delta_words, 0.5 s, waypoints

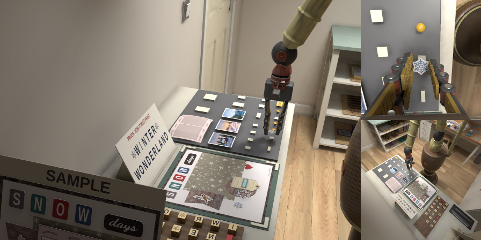R 354 673 1280, 0 100 0, 96 0 -29, 25. Base. Camera 729, 2 45 89, 100 -4 0

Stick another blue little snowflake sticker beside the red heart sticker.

R left 57 up 12 near 150 tipaway 0 close 4 B500500500
